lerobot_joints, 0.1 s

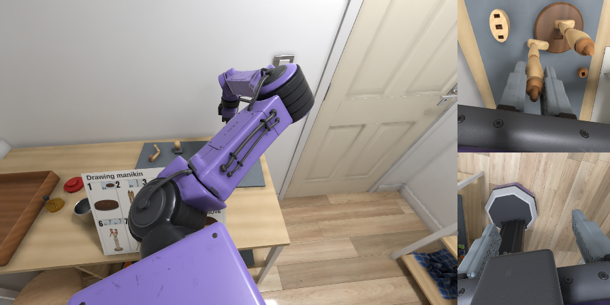R joints 170 -18 -20 112 45 -78 -5, 435 -300 371, 0 0 -100, 0 -100 0, 94. L joints 116 7 -66 89 83 -78 79, 386 617 202, -1 -1 -100, -63 -78 1, 22. Torso joints 825. Base. Head 62 47. Camera 88 71 722, 32 61 -73, 88 -47 0
{"right_j1.pos": 169.6, "right_j2.pos": -18.2, "right_j3.pos": -20.1, "right_j4.pos": 111.7, "right_j5.pos": 44.6, "right_j6.pos": -78.1, "right_j7.pos": -5.1, "right_grip.pos": 100, "left_j1.pos": 115.7, "left_j2.pos": 7.4, "left_j3.pos": -66.1, "left_j4.pos": 88.6, "left_j5.pos": 83.0, "left_j6.pos": -78.5, "left_j7.pos": 79.0, "left_grip.pos": 24, "t1.pos": 825.3, "forward.pos": 0.0, "left.pos": 0.0, "turn_left.pos": 0.0, "pan.pos": 62.0, "tilt.pos": 46.6}

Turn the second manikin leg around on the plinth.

{"right_j1.pos": 169.6, "right_j2.pos": -18.1, "right_j3.pos": -20.1, "right_j4.pos": 111.7, "right_j5.pos": 44.6, "right_j6.pos": -78.1, "right_j7.pos": -5.2, "right_grip.pos": 100, "left_j1.pos": 115.6, "left_j2.pos": 7.6, "left_j3.pos": -65.6, "left_j4.pos": 88.5, "left_j5.pos": 83.4, "left_j6.pos": -77.6, "left_j7.pos": 89.5, "left_grip.pos": 0, "t1.pos": 825.3, "forward.pos": 0.0, "left.pos": 0.0, "turn_left.pos": 0.0, "pan.pos": 62.0, "tilt.pos": 46.5}
